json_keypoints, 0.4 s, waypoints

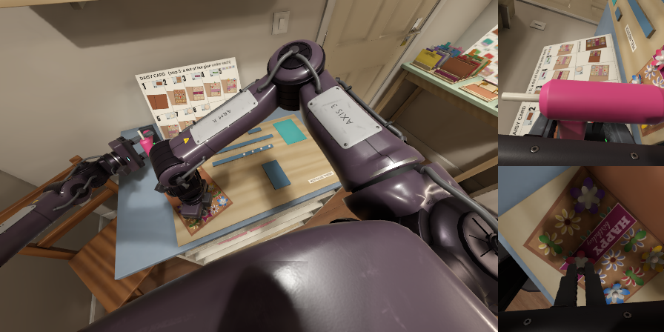R 367 41 47, 0 0 -100, 90 -44 0, 9. L 659 136 144, 51 -85 -11, -21 0 -98, 48. Base. Head -23 55. Camera 123 -25 599, 53 -22 -82, -38 -92 0
{"right": {"points": [366.9, 40.6, 167.2, 354.0, 46.9, 47.2, 379.8, 34.3, 47.2]}, "left": {"points": [598.1, 238.8, 156.7, 652.1, 136.3, 110.7, 666.2, 136.3, 176.8]}, "base": [0.0, 0.0, 0.000], "head": [-0.395, 0.959]}

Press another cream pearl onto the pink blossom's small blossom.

{"right": {"points": [366.5, 40.2, 152.7, 347.0, 50.1, 32.7, 386.3, 31.1, 32.7]}, "left": {"points": [598.0, 239.0, 157.0, 652.1, 136.5, 111.3, 666.0, 136.5, 176.8]}, "base": [0.0, -0.1, 0.000]}
